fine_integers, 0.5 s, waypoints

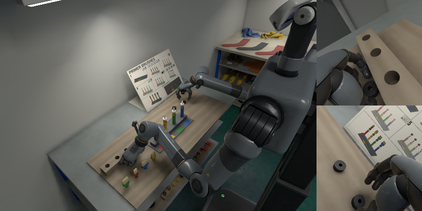R 567 -250 58, 1 0 -100, 97 25 0, 46, tips 17 16 123, 26 78 125, 6 78 125, -13 40 67. L 562 309 12, 20 -7 -98, -11 -99 5, 21, tips 17 -20 107, 26 -71 109, 6 -44 75, -13 -40 67. Camera 38 711 875, 48 -61 -63, -81 -58 -6
56744,-25037,5802,19145,24826,-2,4599,1718,1550,12347,2638,7804,12456,560,7794,12465,-1311,4038,6691,56167,30868,1228,30561,-1554,3217,2103,1749,-2004,10739,2622,-7146,10873,560,-4367,7502,-1310,-4019,6686

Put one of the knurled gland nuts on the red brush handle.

56734,-25064,5796,19148,24825,-1,4614,1712,1577,12347,2630,7813,12454,560,7815,12470,-1311,4032,6760,56182,30866,715,30556,-1561,3240,1196,1752,-2554,10750,2595,-6360,10860,560,-4372,7546,-1311,-4022,6729
